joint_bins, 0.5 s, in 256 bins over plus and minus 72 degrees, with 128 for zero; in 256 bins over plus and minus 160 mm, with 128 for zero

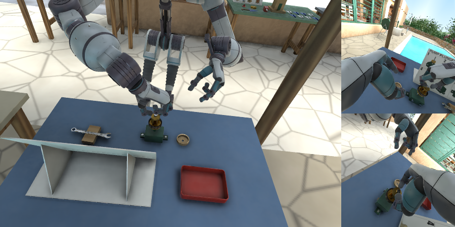R joints 94 12 -83 70 106 -69 -62, 716 169 141, 1 -2 -100, -38 92 -2, 8, tips 25 38 133, 26 79 135, 9 54 86. L joints 8 33 10 137 22 -65 82, 588 312 204, 54 -54 -64, -71 -70 -1, 36, tips 21 -19 153, 21 -97 154, 8 -54 93. Torso joints 504. Camera 1274 307 716, -71 -10 -69, -23 97 10

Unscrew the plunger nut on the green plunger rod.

130 140 119 156 80 156 227 17 128 128 128 128 128 128 128 129 131 128 128 128 128 128 128 128 78 128 128 128 128 128 128 128 128 128 128
